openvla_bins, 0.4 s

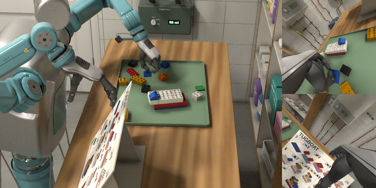R -137 15 1301, 1 84 54, 100 4 -9, 96, tips 15 -12 123, 21 106 124, 4 106 125. L 38 -88 1909, 0 85 53, -80 -32 51, 0, tips 18 -36 106, 19 -55 108, 6 -45 63. Base. Camera 1036, -1 -84 -54

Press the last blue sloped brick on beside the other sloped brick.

128 128 128 128 128 128 255 128 128 128 128 128 128 128 128 128 130 132 112 126 79 96 0 128 128 128 128 128 128 128 128 128 128 128 128
